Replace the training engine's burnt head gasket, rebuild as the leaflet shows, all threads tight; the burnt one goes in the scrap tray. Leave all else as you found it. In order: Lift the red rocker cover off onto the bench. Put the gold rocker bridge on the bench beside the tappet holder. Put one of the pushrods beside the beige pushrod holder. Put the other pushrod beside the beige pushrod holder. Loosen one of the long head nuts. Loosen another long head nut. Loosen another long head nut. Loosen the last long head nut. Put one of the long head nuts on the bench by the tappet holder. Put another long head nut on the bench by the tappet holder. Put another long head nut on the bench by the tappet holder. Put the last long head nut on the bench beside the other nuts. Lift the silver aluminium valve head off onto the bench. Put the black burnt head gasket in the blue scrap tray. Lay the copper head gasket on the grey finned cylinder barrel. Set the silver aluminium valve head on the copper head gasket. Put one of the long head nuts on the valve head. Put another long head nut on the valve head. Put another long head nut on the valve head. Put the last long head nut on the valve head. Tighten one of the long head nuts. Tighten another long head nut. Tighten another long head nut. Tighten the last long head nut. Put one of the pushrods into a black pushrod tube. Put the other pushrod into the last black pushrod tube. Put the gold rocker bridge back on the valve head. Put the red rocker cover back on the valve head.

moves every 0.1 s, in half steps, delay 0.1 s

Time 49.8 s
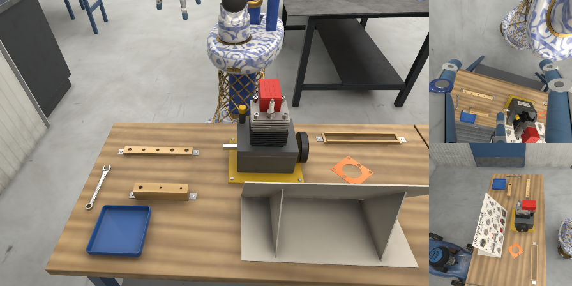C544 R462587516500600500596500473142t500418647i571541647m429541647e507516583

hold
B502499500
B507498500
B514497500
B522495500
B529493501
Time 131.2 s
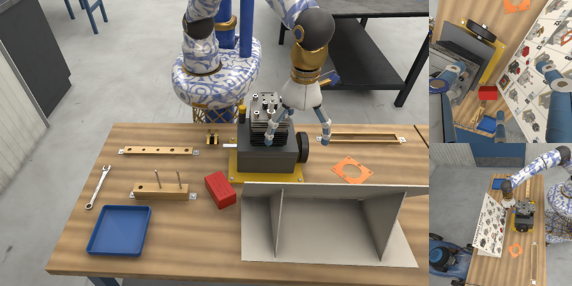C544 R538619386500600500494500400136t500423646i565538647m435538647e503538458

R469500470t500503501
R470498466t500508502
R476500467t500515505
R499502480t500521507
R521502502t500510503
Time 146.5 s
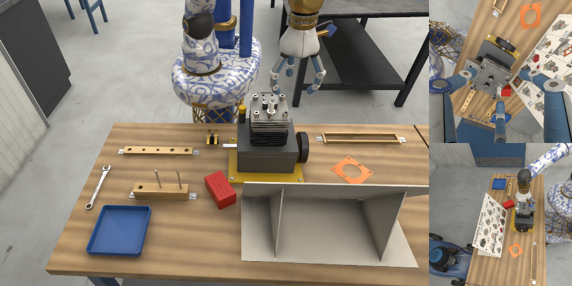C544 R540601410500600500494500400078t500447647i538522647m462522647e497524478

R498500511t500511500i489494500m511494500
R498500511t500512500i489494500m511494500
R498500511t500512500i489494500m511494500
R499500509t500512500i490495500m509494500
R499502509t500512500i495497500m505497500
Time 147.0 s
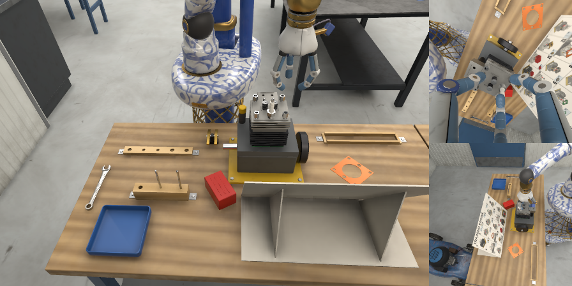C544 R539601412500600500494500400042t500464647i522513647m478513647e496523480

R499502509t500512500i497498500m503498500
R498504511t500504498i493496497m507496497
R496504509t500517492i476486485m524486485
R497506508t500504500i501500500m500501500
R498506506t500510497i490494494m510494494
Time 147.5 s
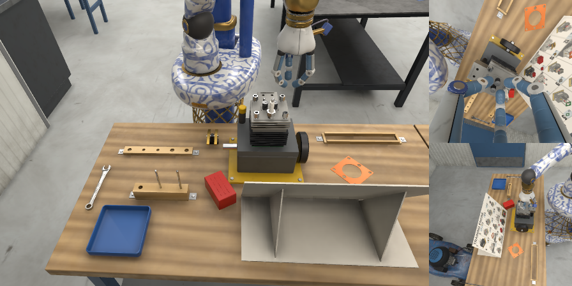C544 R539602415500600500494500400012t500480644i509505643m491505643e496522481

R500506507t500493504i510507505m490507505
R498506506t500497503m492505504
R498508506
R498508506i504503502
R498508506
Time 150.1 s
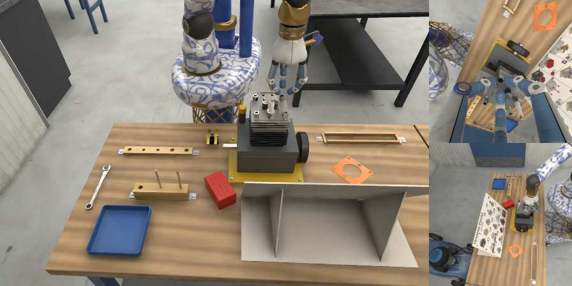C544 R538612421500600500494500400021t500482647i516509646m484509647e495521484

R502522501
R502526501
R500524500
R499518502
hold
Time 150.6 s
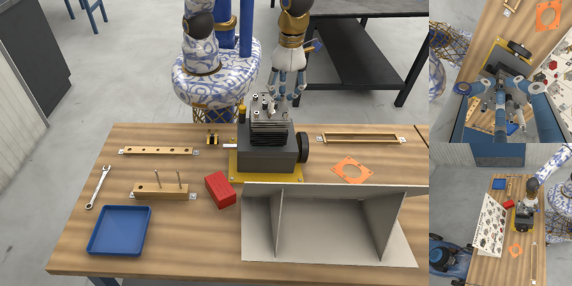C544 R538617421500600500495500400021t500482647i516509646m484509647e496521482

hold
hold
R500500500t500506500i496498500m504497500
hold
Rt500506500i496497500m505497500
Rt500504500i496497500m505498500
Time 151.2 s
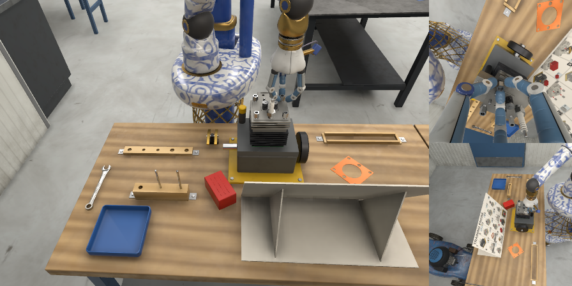C544 R538618422500600500495500400014t500486647i514508647m486507647e496521482

Rt500502499i499499499m502499499
Rt500506496i493496496m508496495
Rt500511494i487493492m513492491
Rt500513492i484491490m516490489
Rt500513493i485492491m515490490
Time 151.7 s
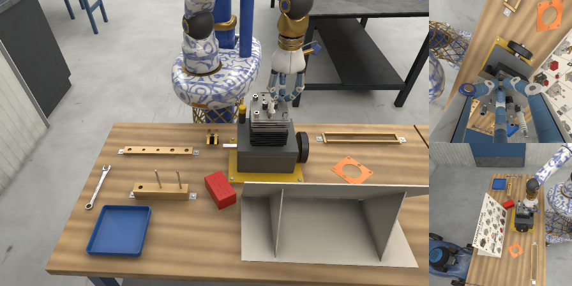C544 R538618422500600500494500400008t500489646i511506646m489506646e496521482

Rm515491491
Rt500512494
Rt500508496i490495494m510493494
Ri490495495
R500494500
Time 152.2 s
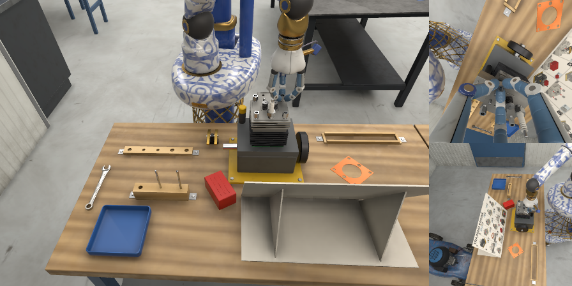C544 R538618422500600500494500400008t500489646i511506646m489506646e496521482

R500484500
R497468501
R489454498
R471458493
R446476488t500509496i489494494m511493494
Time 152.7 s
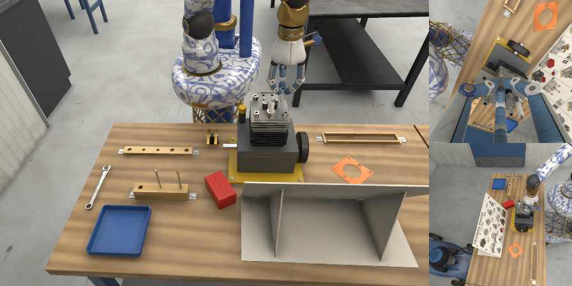C544 R535610421500600500495500400008t500489646i511506646m489506646e493520485

R426492485
R416502483t500508496i490495494m510493494
R423506483
R441510488499500502500
R455518492
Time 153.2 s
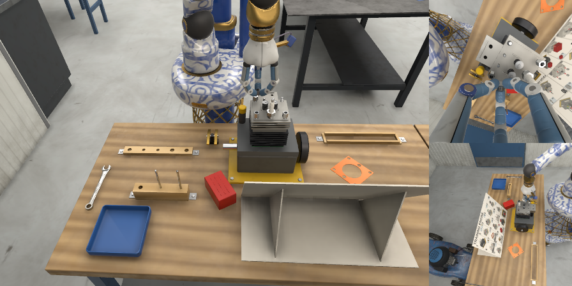C544 R517610417500600500495500400008t500489646i511506646m489506646e488518487

R459528493
R453544488
R441562488
R432576487t500509495i490494494m511492493
R429580484t500510495i488494493m513491492e501514462
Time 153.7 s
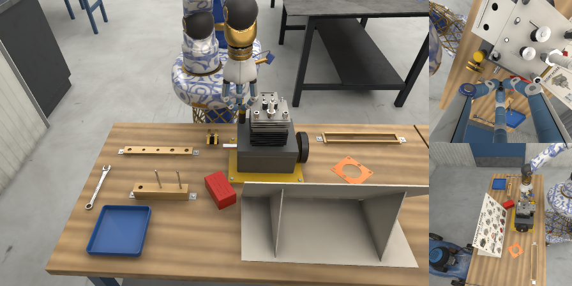C544 R505622415500600500495500400008t500489646i511506645m489506646e486519484

R428584486t500512494i486493492m514491491e501518455
R429584487i486492492m515490491
R431586486
R433588485m515490490
R437590487
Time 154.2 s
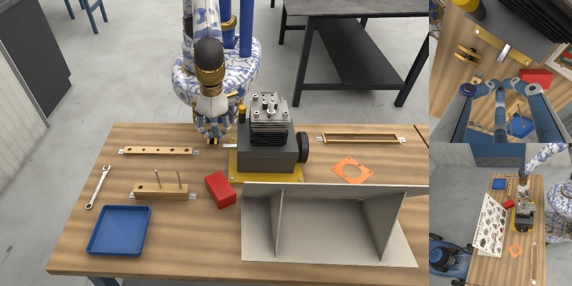C544 R487644411500600501495501400007t500489646i511506645m489506646e486524471

R438588488498502499500
R444582490
R458570491
R474558495
R489550498
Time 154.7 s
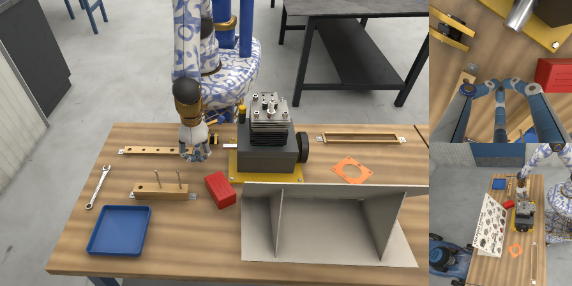C544 R473665408501600501494501400007t500489646i511506645m489506646e480535455

R498538499
R500524500
R500512500t500510494i488494493m512492492
Rt500508496i490495495m510493494
hold
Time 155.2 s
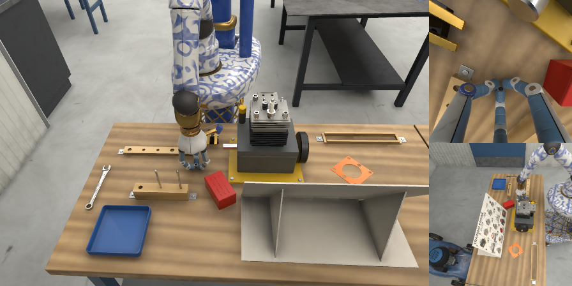C544 R472673408500600500494500400008t500489646i511506645m489506646e478540449

hold
R500500500
R500502500
R500504500
R500500500t500510495i489494494m511492493
Rm512492493
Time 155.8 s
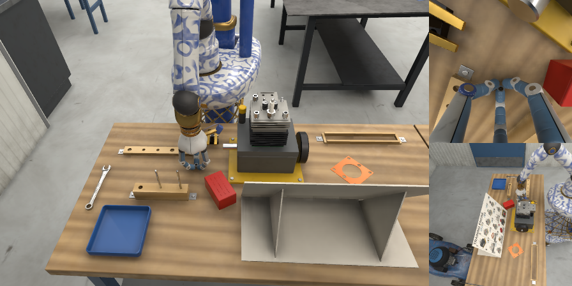C544 R472673408500600500494500400008t500489646i511506646m489506646e478540449

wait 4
R500498500
Rt500507497i491495496m509494495
R500498500t500503499i497498499m503498499
Rt500499500i501500500m499500500
Ri501501500m499501500
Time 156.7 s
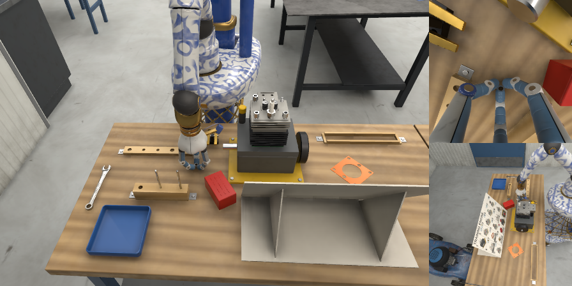C544 R472672408500600500494500400009t500488647i511506646m488506647e478540450

Rt500498499i501501499m499501499
Rt500498499i502501499m498501499
Rt500496500i503502500m497502500
hold
Rt500497501
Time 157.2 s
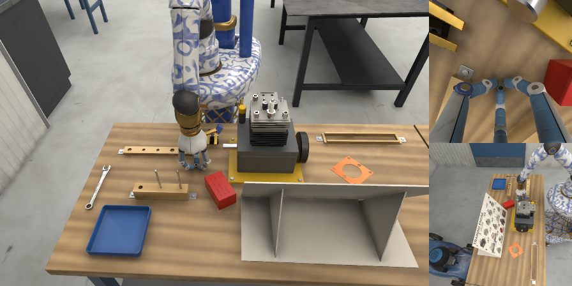C544 R472672408500600500494500400016t500484646i514508646m486508646e478540450

Rt500498500
hold
Rt500499500
hold
R500498500
R500490500
R502476501
R507456500
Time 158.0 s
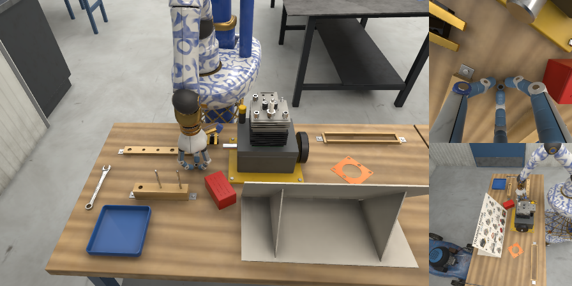C544 R472670408500600500494500400020t500482647i515509646m485509646e478539451

R516438498
R534422499
R553414496
R564412494
R567414493
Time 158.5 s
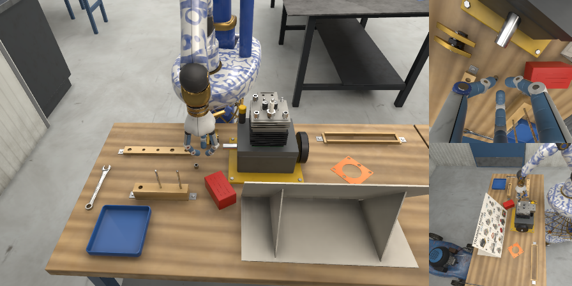C544 R481653407500600499494499400020t500482647i515509646m485509646e482531461

R565414495502500501500
R565414495
R565412495
R564412494
R567414493
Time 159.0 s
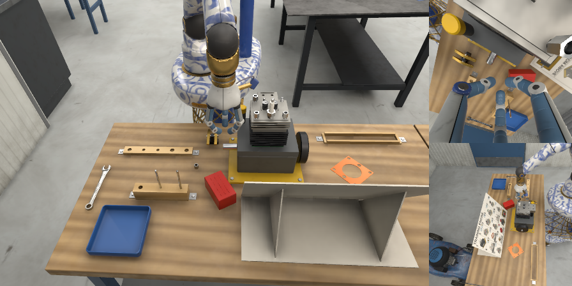C544 R498630406500600499494499400020t500482647i515509646m485509646e487524473

R567414493
R567414493
R568416494
R568426494
R569442493
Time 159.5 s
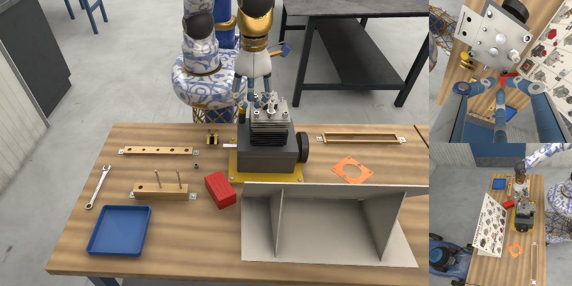C544 R517606404500600499494499400020t500482647i515509646m485509646e491522479

R572472492
R575498492
R564514494
R545520496
R530528498
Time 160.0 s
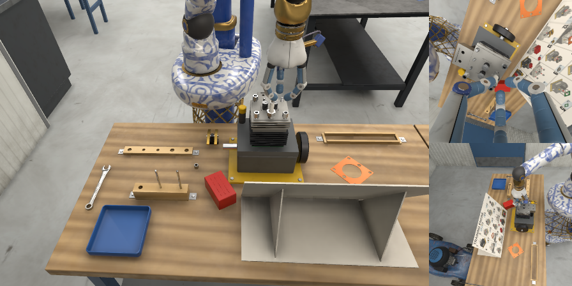C544 R533604403499600500494500400020t500482647i515509646m485509646e498525474

R520538499
R513536499
R508528498
hold
R502504501
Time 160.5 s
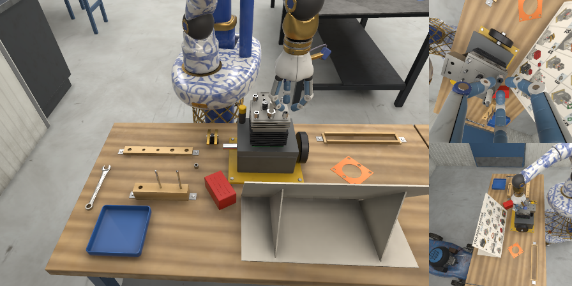C544 R537612402499600500494500400020t500482647i515509646m485509646e500527472

hold
hold
R498506499
R498512499500498500500
R498522499
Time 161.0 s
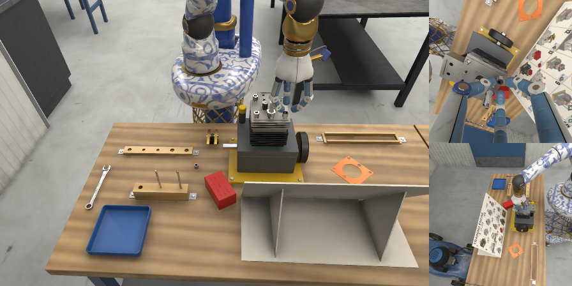C544 R537613403500600500494500400020t500482647i515509646m485509646e500527472

R500526500
R499524502501500498500
R499518502
hold
R500502500
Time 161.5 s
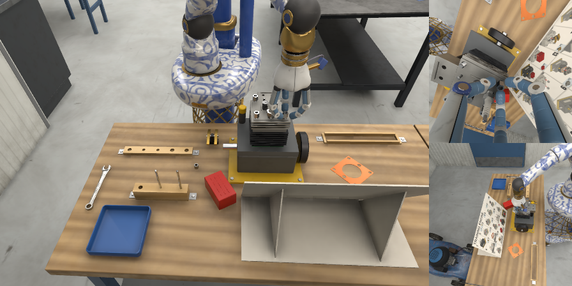C544 R537618403500600500495500400020t500482647i515509646m485509646e500528470

hold
Rt500505500i497498500m504498500
hold
Rt500505500i497498500m504498500
Rt500505500i496498500m504498500
Rm504498500
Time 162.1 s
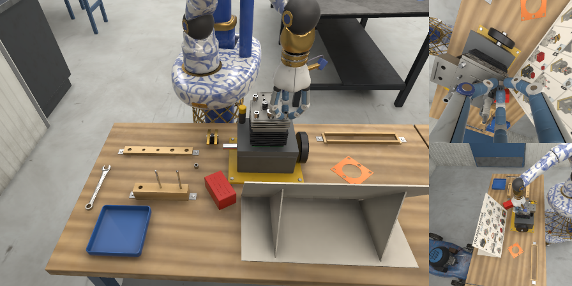C544 R537618403500600500495500400012t500487647i513507646m488507647e500528470

Rt500501500i499500500m501499500
Rt500505497i494496497m507495496
Rt500510494i488493492m513492491
Rt500513493i484491490m517490489
Rm516491490
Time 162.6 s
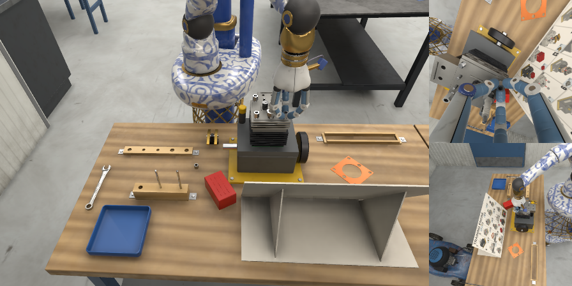C544 R537618403500600500495500400008t500489646i511506646m490506646e500528470

Ri486492491m515491490
hold
hold
R500488500
R500474500
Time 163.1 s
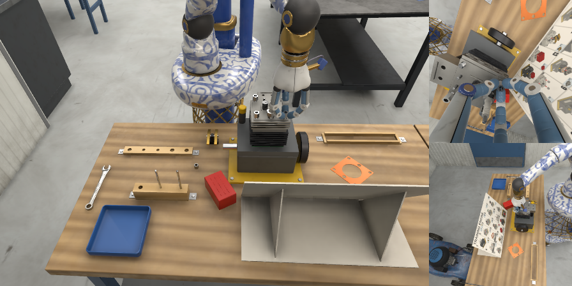C544 R537618403500600500495500400007t500489646i511506646m490506646e500528470

R500450500
R498432499
R496430499
R490442501
R477464502i485493491m514490491
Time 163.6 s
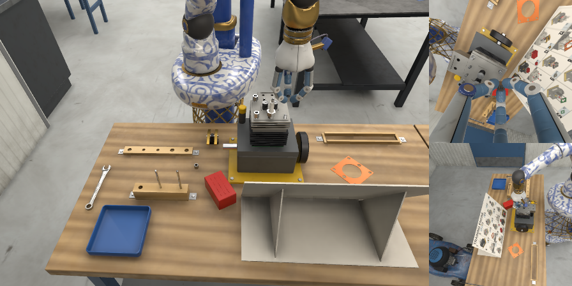C544 R536604403501600500495500400007t500489646i511505646m490507646e499526473

R462484504
R439500505
R420512505
R407532506
R405552507
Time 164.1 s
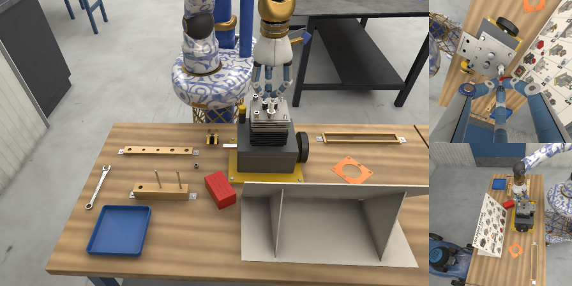C544 R522602404501600500495500400007t500489646i511506646m490506646e493523477

R405564507
R407568506
R407570506
R409570507499500502500
R409570507
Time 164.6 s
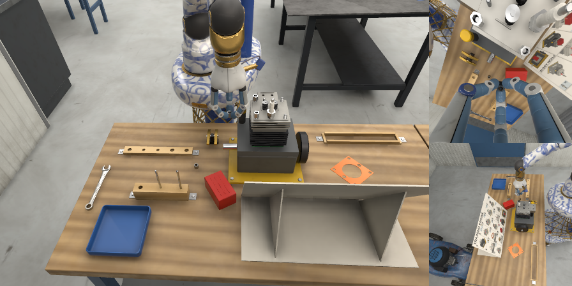C544 R497620405501600501495501400007t500489646i511506646m490506646e486522478

R409570507e487510477
R407570506
R409570507
R407568506
R407568506
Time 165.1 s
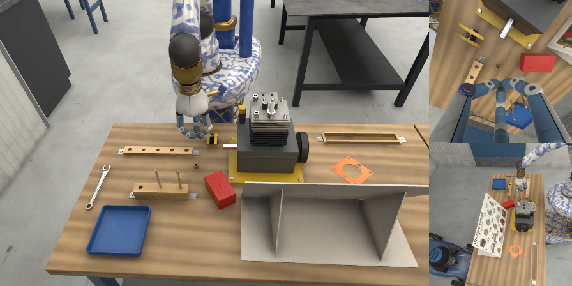C544 R473639407501600501495501400007t500489646i511506646m490506646e481524471

R409570507
R409570507
R409570507
R412568507
R425562506
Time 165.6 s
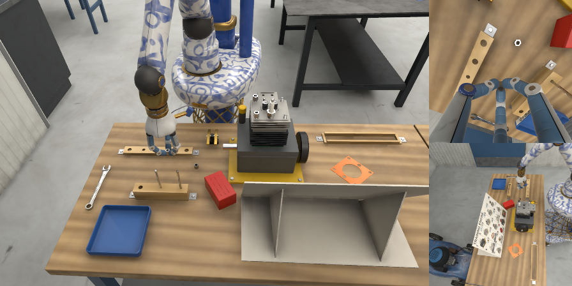C544 R449657409501600501495501400007t500489646i511506646m490506646e470532459

R443556503t500512493i485494491m513490491
R467550502
R487544501
R497532501
R500520500
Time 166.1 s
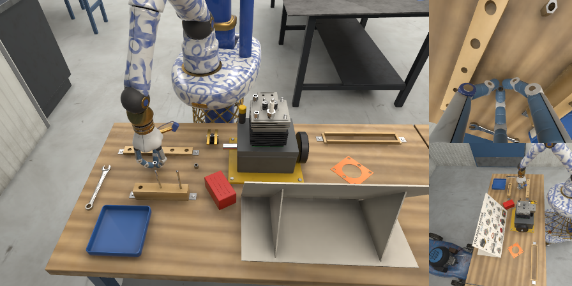C544 R439671409500600501495501400007t500489646i510506645m489506646e461542450

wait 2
R500500500
hold
Rt500509495i490494494m511492493
Rt500503499i496498498m504497498
Rt500499500i500501500m499500500
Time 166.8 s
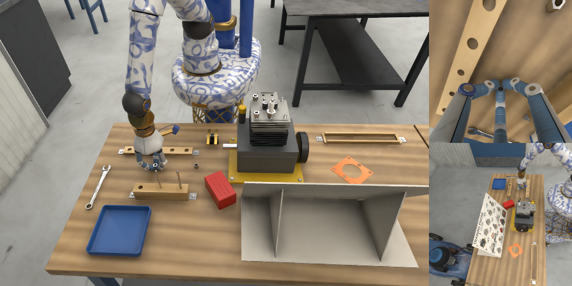C544 R439673409500600501495501400008t500489646i510506645m489506646e460543450

Rt500499500i501501500m499501500
Rt500498500i501501500m498501500
Ri502501500m498501500
Rt500497500i502502500m497501500
Ri502501500m498501500
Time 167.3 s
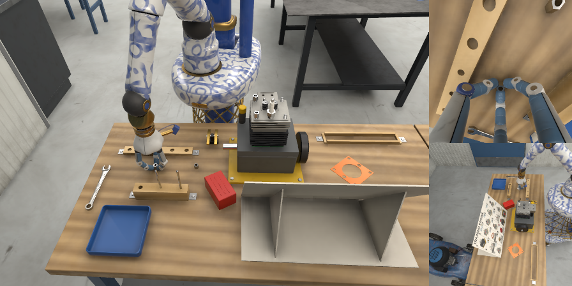C544 R439673409500600501495501400013t500486646i512508646m487507646e460543450

Ri501500500
hold
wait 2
R500488500i499500500
R502476501
R512456500t500499500i501500500
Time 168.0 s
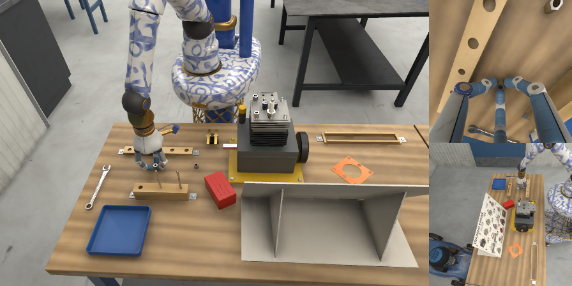C544 R439671409500600500495500400017t500484646i514508646m485508646e461542450

R524440499i502501500m499501500
R550432497t500498500
R573432495i501501501
R588434493i501500501
R591434493
